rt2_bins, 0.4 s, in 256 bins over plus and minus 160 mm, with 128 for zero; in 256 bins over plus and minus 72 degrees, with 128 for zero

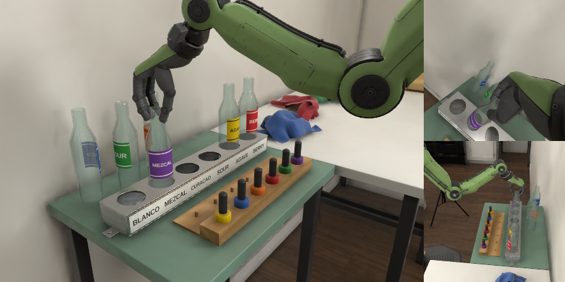R 626 -206 1019, 1 4 -100, 98 -22 0, 20, tips 15 30 124, 21 64 125, 4 65 125, -13 60 122. Base. Camera 330 396 1237, 27 -88 -38, -96 -29 -1

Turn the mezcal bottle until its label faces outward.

0 128 129 127 104 132 164 241 128 128 128 128 128 128 128 128 128 128 128 128 128 128 128
